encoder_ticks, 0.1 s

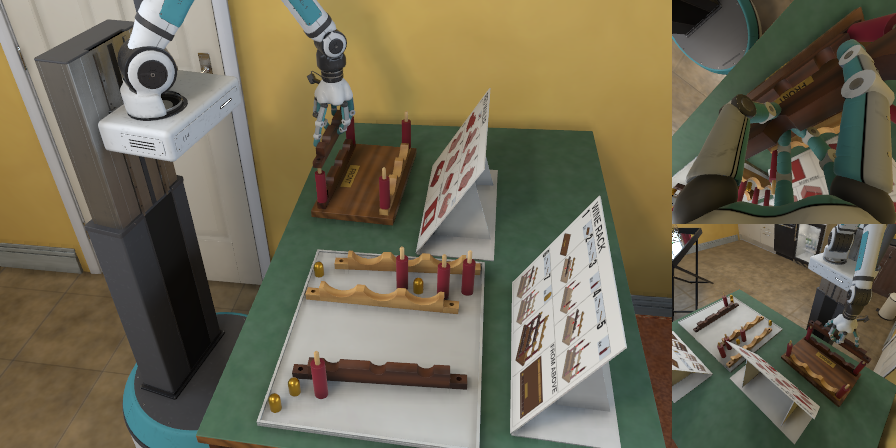R joints -48 32 116 1 32 39, 371 348 182, -1 0 -100, 99 12 -1, 19, tips 0 -20 145, 89 -29 145, 9 13 145, -9 13 145, -89 -29 145. Torso joints 862. Base. Camera 1048 -1117 1043, -35 72 -60, 92 38 -7
1505,2411,3372,2063,2412,2497,19,0,-20,145,89,-29,145,9,13,145,-9,13,145,-89,-29,145,862,0,0,2048

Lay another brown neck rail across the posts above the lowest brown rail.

1505,2413,3371,2063,2411,2498,16,0,13,120,90,-29,145,11,-13,132,-10,-15,129,-89,-28,145,862,0,0,2048
